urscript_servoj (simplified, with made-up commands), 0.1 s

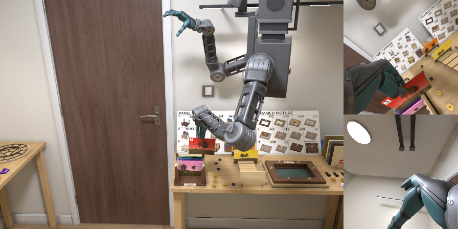R joints 61 7 -34 119 19 -56 50, 503 92 879, 53 77 -34, 48 6 88, 96, tips 15 -12 123, 21 106 124, 4 106 125, -13 107 122. L joints 3 48 -39 125 55 -56 -33, 332 107 260, 6 -3 -100, -22 97 -4, 1, tips 15 -37 124, 20 -54 126, 4 -54 125, -13 -52 121. Torso joints 699. Base. Camera -78 1636 992, 34 -87 -35, -94 -35 -3
right: servoj([1.0610, 0.1211, -0.5915, 2.0800, 0.3324, -0.9815, 0.8747])
right: rq_move(0)
right: set_thumb([0.015, -0.012, 0.123])
right: set_index([0.021, 0.106, 0.124])
right: set_middle([0.004, 0.106, 0.125])
right: set_ring([-0.013, 0.107, 0.122])
left: servoj([0.0454, 0.8429, -0.6756, 2.1885, 0.9654, -0.9779, -0.5718])
left: rq_move(252)
left: set_thumb([0.015, -0.037, 0.124])
left: set_index([0.020, -0.054, 0.126])
left: set_middle([0.004, -0.054, 0.125])
left: set_ring([-0.013, -0.052, 0.121])
set_torso([0.699])
set_base([0.000, 0.000, 0.0000])

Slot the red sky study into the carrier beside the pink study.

right: servoj([1.0599, 0.1225, -0.5914, 2.0812, 0.3340, -0.9815, 0.8742])
left: servoj([0.1027, 0.8513, -0.6407, 2.0684, 1.1095, -0.9638, -0.7286])
left: rq_move(255)
left: set_thumb([0.015, -0.042, 0.123])
left: set_index([0.020, -0.052, 0.125])
left: set_middle([0.004, -0.053, 0.125])
left: set_ring([-0.012, -0.051, 0.121])
